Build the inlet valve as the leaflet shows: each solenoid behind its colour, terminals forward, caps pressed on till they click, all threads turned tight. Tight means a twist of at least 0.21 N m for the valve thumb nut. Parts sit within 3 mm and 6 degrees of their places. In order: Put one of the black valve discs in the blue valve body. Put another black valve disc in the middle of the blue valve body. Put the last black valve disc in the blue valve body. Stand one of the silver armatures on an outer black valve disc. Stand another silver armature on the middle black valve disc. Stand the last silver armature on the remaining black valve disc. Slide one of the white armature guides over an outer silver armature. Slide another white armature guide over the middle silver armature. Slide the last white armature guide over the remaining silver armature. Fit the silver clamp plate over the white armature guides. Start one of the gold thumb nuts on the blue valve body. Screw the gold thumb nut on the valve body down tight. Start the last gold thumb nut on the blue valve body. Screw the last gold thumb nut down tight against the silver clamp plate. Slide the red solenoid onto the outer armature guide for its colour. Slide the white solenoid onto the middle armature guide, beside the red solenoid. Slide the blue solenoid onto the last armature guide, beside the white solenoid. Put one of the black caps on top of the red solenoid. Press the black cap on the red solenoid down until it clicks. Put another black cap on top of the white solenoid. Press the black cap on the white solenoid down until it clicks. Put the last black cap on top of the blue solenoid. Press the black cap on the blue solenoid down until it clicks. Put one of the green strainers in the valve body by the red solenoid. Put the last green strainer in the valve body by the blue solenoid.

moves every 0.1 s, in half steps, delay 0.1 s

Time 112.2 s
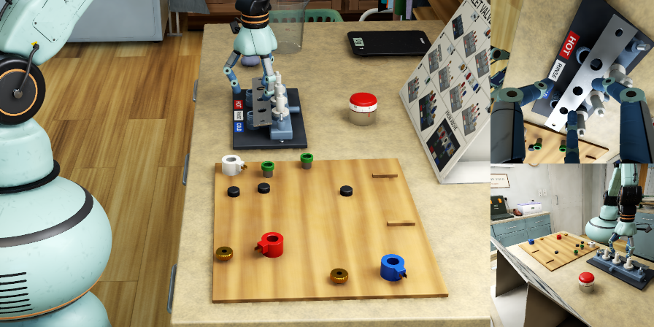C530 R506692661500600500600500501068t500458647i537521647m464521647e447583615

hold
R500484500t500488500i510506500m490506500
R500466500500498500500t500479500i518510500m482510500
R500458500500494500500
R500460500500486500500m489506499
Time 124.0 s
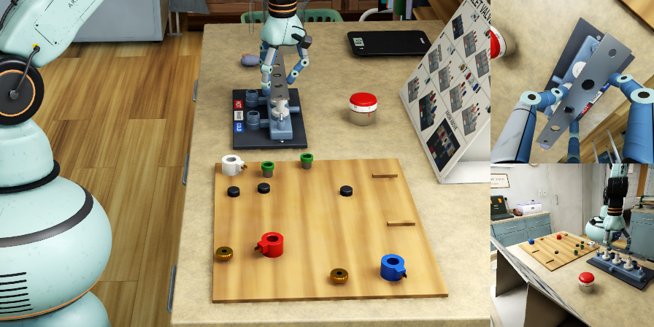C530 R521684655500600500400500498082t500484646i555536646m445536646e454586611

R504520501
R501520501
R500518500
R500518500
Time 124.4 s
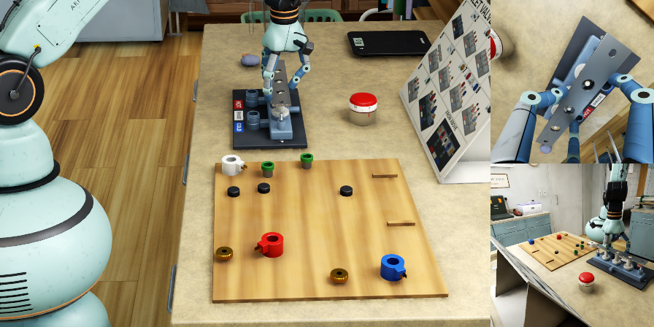C530 R522688655500600500400500498082t500484646i555536646m445536646e455588612

R500520500
R500520500
R500520500
R500520500
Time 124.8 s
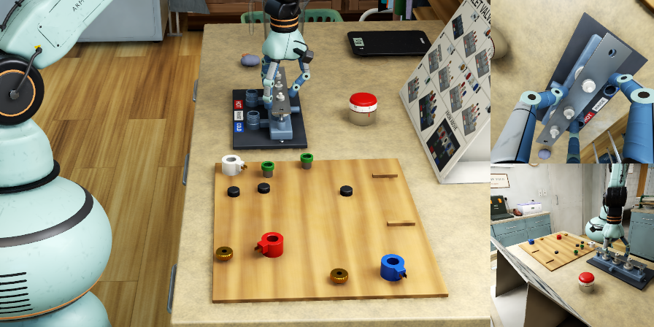C530 R522692655500600500400500498082t500484646i555536646m445536646e456590613

R500518500
R499516499
R499508499
hold
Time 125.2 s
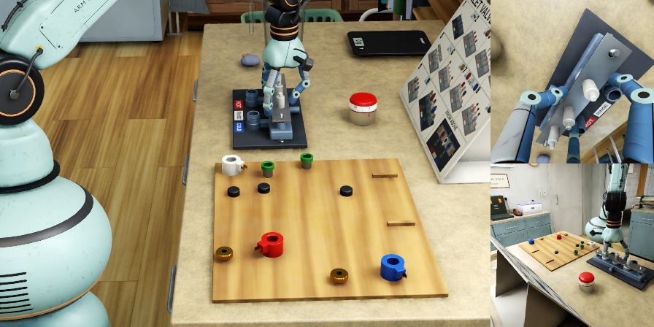C530 R522697655500600500400500498082t500484646i555536646m445536646e457592614

R500498500
hold
Rt500495499i501501501m497502500
Rt500496499i500500501m499501501
Rt500496498m500500501
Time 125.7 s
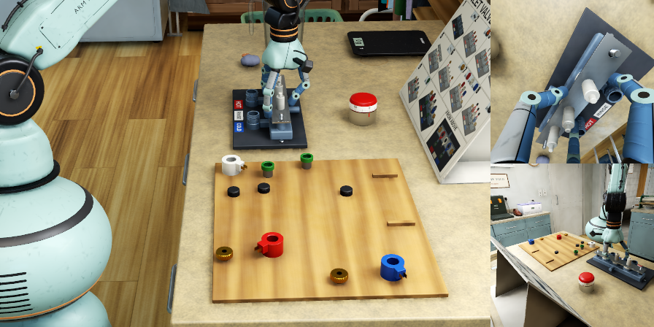C530 R521697655500600500400500498082t500484646i555536646m445537646e457592614

Rt500495498i500499501m500500501
R500502500t500493500m498501500
Rt500490502i501500501m497502500
Rt500491503i503501501m496502500
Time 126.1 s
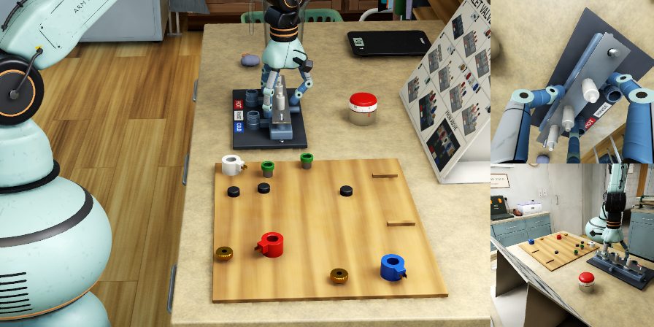C530 R521697655500600500400500498088t500477644i556537647m444538647e457592614

Ri504502500
Rt500497501i505502499m497501500
Rt500498500i506501499m496500500
Rt500498500m496499500
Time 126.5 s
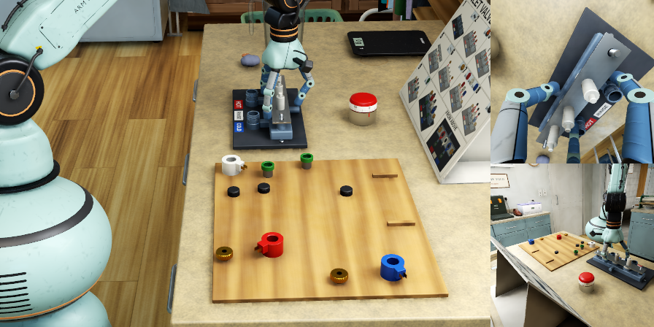C530 R521697655500600500400500498100t500469647i559538648m440540647e457592614

Rt500498500i504500500m496499500
Ri504500500m497499500
Rm497500500
R500494500i503501500
R500486500m498500500
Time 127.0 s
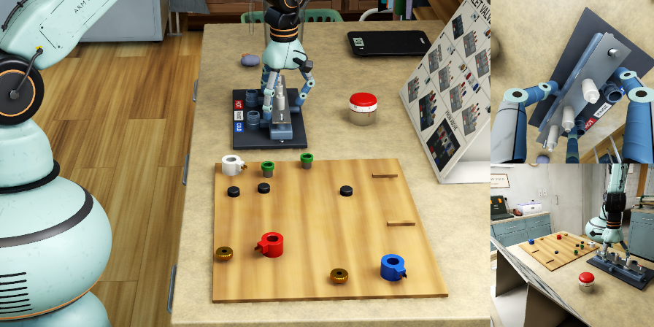C530 R521697655500600500400500498108t500467647i566539647m434539647e457592614

R500474500m499500500
R500464500t500501500
R500458500
R500458500t500501499
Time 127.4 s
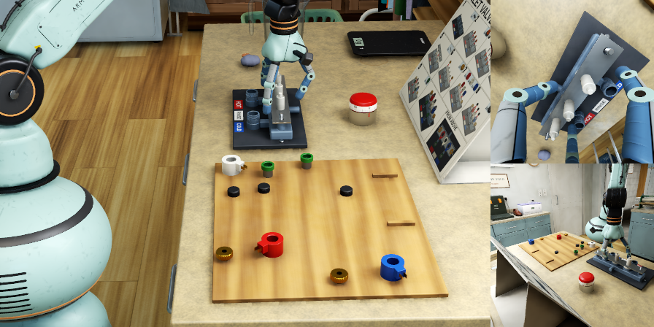C530 R521692655500600500400500498111t500467647i568540647m432539647e456589613

R500468500
R500482500t500501499
R500492500
hold
